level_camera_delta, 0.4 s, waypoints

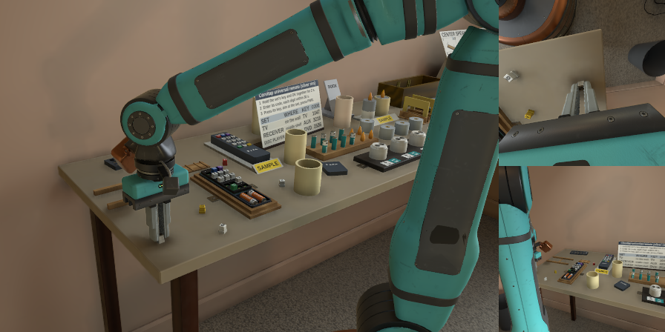R -156 449 723, 0 100 0, -75 0 -66, 10. Camera 470, 1 39 92, 100 -3 0

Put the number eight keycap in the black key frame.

R514461523498482499498
